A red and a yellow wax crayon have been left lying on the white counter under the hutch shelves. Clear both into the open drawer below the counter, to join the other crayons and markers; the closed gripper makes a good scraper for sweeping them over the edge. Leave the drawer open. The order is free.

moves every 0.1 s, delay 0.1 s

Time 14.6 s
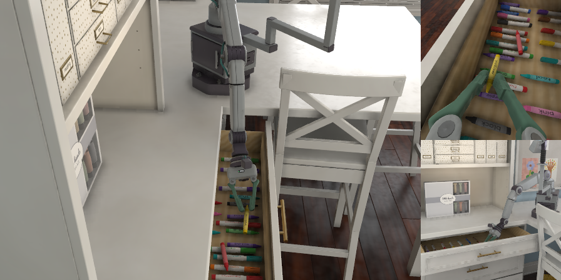C534 R527739503510566425402519503012

hold
hold
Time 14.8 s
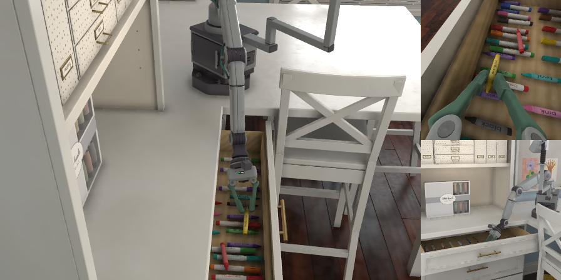C534 R527740503510566425402519503012

R500500500500500500522
hold
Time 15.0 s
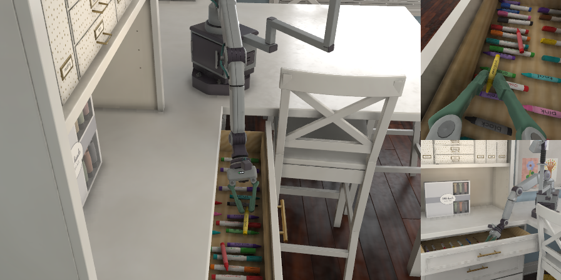C534 R527740503510566425402519503012

hold
hold
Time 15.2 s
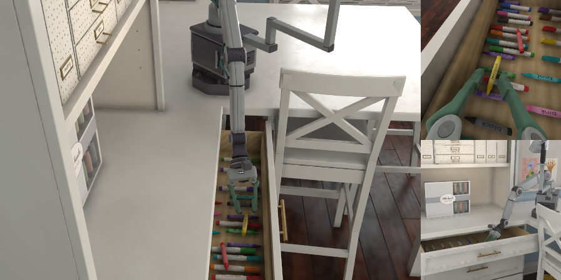C534 R527740503510566425402519503034

R500499500
R500490499
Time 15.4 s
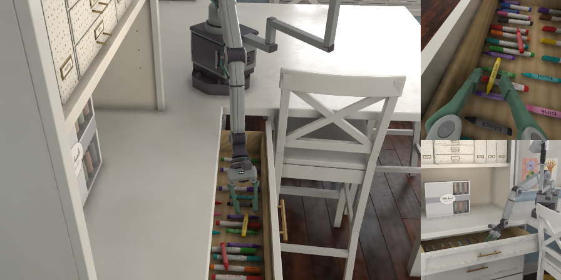C534 R527740503510566425402519503034

R500477499
R500461499
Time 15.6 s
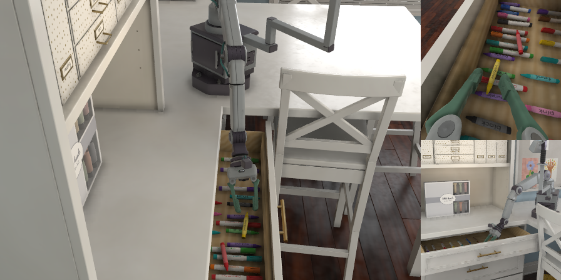C534 R527737503510566425402519503034

R500449499
R499440499
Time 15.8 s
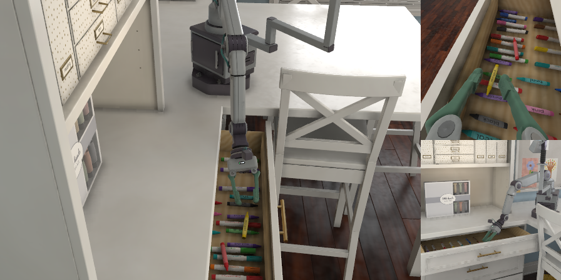C534 R527728503510566425402518503034

R498436499500500500540
R496436499500500500540
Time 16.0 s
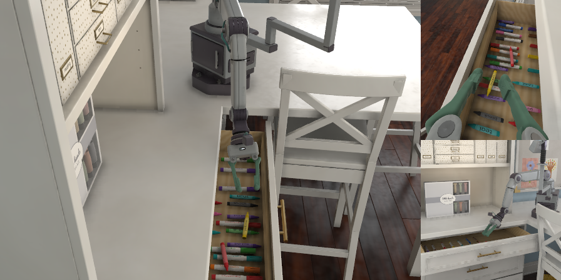C534 R526715503510566425402518503034

R494439498500501500540
R493448498500501500540
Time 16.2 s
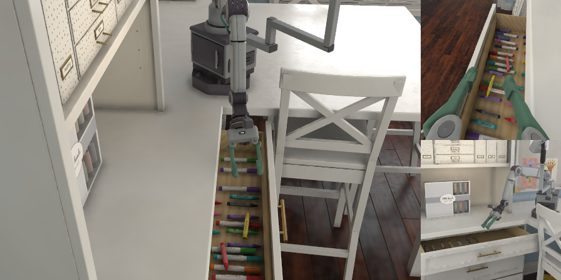C534 R525701503510566425402518503062

R493459499500501500528
R494472499500501500500
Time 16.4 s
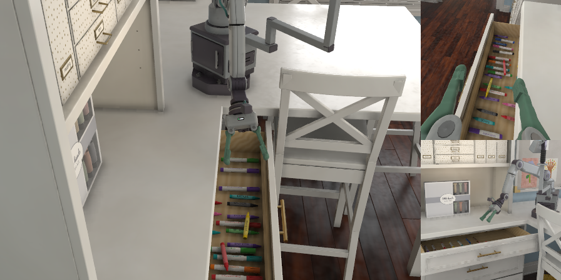C534 R524691503509566425402519504097

R496483499
R498492499500501500500
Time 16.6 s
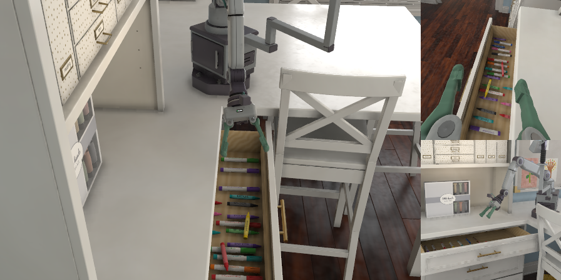C534 R523686502509566425402519505100

R499497500
hold
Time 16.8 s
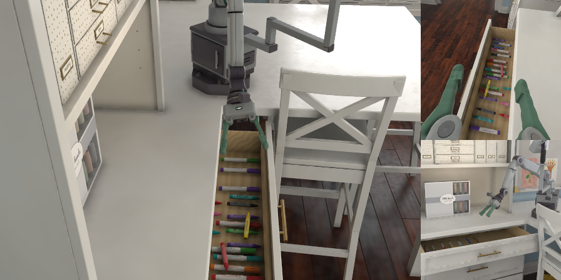C534 R522684502508566425402519506100

hold
hold
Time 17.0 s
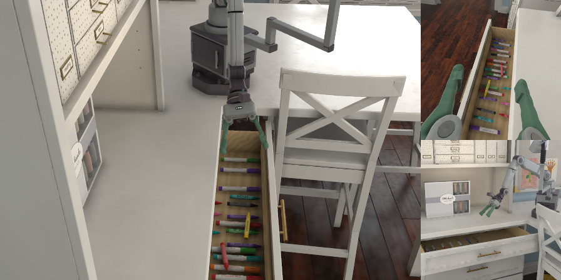C534 R522684502508566425402519506100

hold
hold
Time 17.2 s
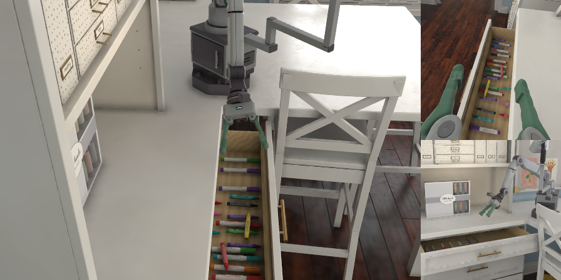C534 R522684502508566425402519506100

hold
hold
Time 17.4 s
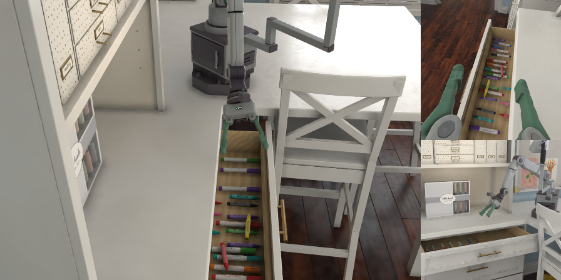C534 R522684502508566425402519506100

hold
hold
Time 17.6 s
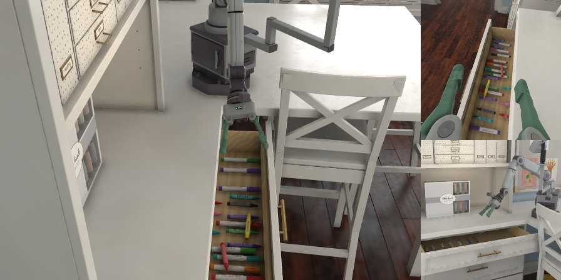C534 R522684502508566425402519506100

hold
hold
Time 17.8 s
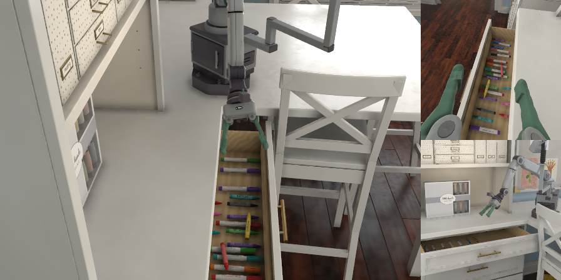C534 R522684502508566425402519506100

done
